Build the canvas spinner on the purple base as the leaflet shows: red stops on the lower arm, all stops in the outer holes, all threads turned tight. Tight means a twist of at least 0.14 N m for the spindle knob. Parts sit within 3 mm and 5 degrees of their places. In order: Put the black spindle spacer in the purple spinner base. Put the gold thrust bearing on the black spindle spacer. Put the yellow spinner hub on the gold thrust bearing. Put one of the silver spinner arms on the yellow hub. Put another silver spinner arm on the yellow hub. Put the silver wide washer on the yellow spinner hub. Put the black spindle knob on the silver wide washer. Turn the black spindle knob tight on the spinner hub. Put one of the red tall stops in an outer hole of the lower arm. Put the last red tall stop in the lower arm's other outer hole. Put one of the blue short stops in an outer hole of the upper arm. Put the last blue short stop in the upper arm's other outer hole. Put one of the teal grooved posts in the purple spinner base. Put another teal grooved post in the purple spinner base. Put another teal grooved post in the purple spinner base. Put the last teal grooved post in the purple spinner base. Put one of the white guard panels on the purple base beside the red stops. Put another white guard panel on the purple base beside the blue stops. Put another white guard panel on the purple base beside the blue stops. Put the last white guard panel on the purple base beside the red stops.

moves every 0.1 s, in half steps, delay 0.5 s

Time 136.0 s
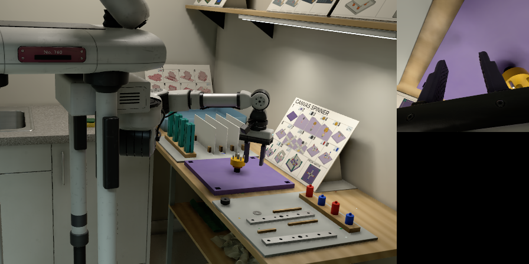C515 R560632644499600500409499542045e471583653

R537516404500534500500
R537516404500534500500
R537516404498534499500
R536516406498534499500
R535516412500532500500
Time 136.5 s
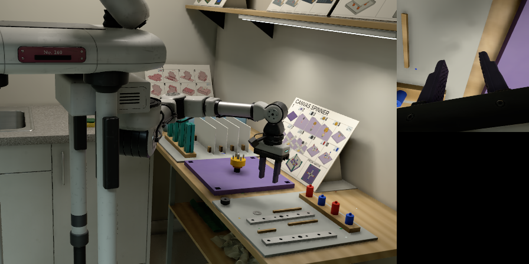C515 R569636620499600500426499567045e486585651

R523524440500524500500
R511528470500514500500
R505520491498506499500
hold
hold
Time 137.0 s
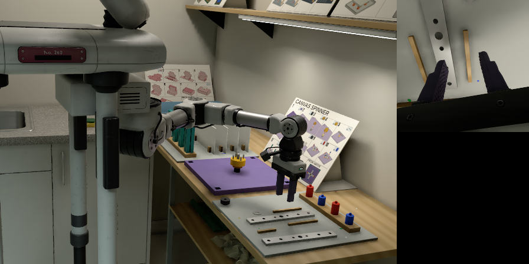C515 R580641592499600500454500589045e505587644

hold
R497514501
R496530503500498500500
R496534503
R499526502
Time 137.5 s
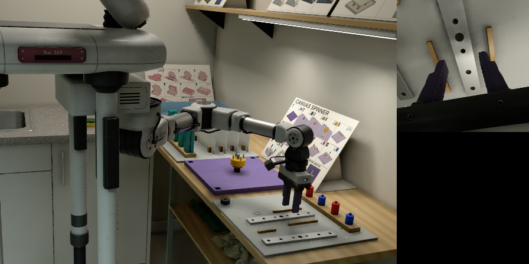C515 R583646586499600500463500593045e512589640

R500518500
R500512500
hold
hold
R500500500501500498460
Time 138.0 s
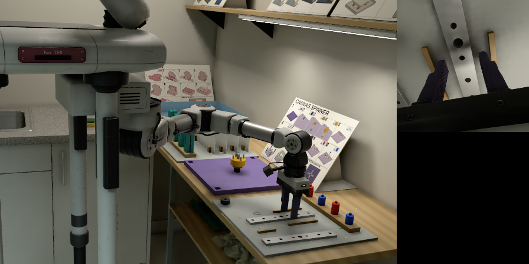C515 R582651586499600499462500592045e512592641

R500500500501500498460
R500500500500500500460
hold
R500500500500500500460
hold
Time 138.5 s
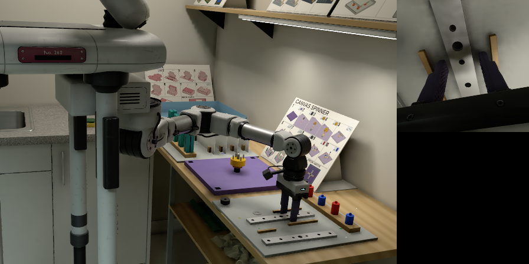C515 R582653586499600500462500592045e511593640

hold
hold
hold
hold
R499474502500494500500e500494500
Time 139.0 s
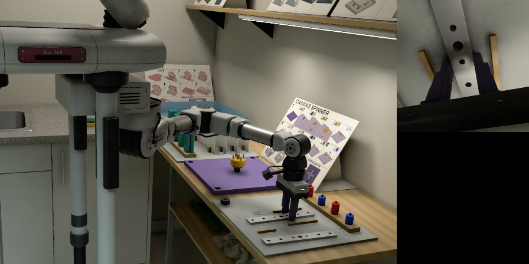C515 R582653586500600500462500592030e511593641

R498448508500484500500
R490440527500474500500
R482448547500466500500
R473462569500462500500
R468474582499462502500
R467480589500462500500
R467480589500462500500
R467480589500462500500
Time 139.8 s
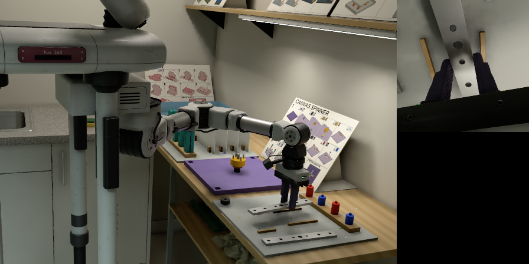C515 R581644590500600500449500586030e509590642

R466482590500462500500
R466482590500462500500e443498513
R467480589499462502500
R467480589500462500500
R467482589502462501500
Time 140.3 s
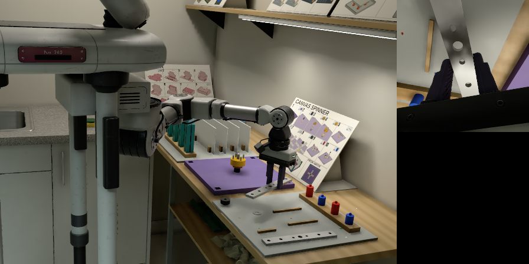C515 R572637612500600499422500562030e493586649

R467480589502462501500
R467480589500462500500
R467480589500462500500
R467480589500462500500
R467480589500462500500
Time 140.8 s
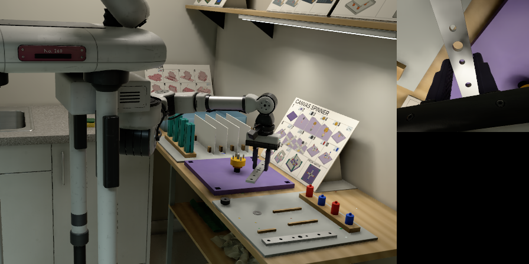C515 R563632637500600499405500531030e477584653

R465480588500464500500
R465480588502464501500
R469484583502464501500
R478502559500472500500
R488518532500482500500
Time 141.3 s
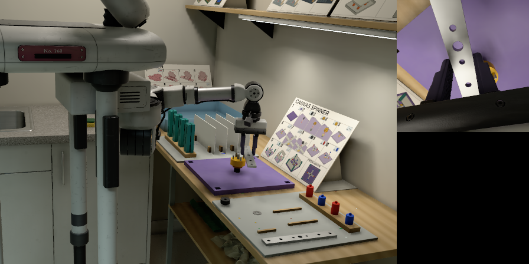C515 R554627661500600499400500495030e466581653

R495516513
R499504502500498500500
R501500498
hold
R500502500
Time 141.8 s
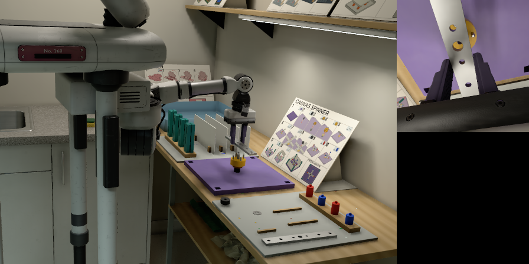C515 R546625681500600499406500466030e462579653

R500512500
R499524497
R499530497
R500526500
R500516500
R500510500
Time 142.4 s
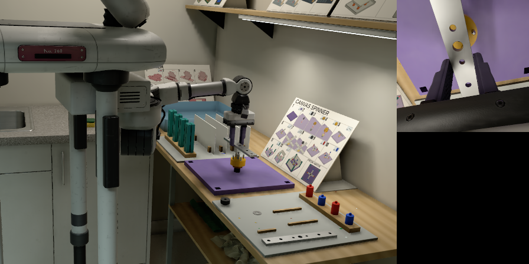C515 R546626681500600499407500463030e462580653

R500512500
R500518500e499518502
R500516500
R500510500
R500508500
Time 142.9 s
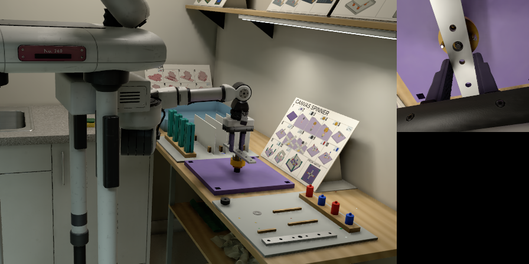C515 R546633681500600499407500463030e461583653

R500508500
hold
hold
hold
R500500500500500500512
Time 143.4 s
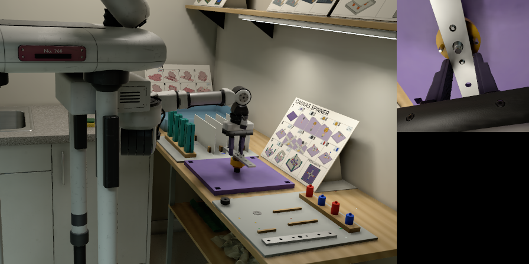C515 R546636681500600499407500463030e461586653

hold
hold
hold
hold
hold
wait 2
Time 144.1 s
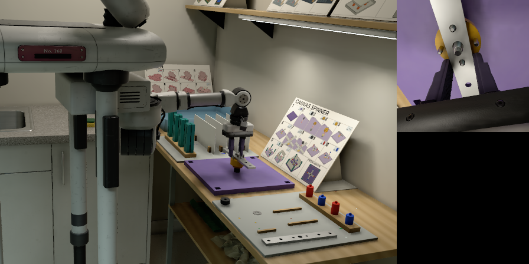C515 R546637681500600499407500463030e461586653

R501476494500492500500
R504452484500484500503
R510454455500476500500
R519470426500470500500
R524490407500468500500
R525502398500468500500
R526506396500468500500
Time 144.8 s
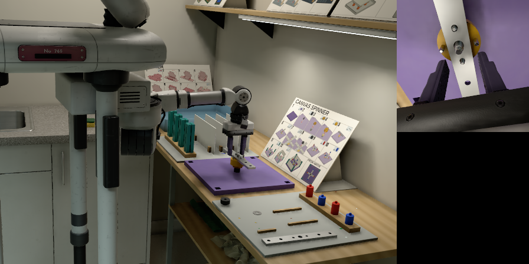C515 R546634681500600499408500460042e461585653

R526506396500468500500
R526506396498468499500
R526506396498468499500
R526506396500468500500
R526508396500468500500
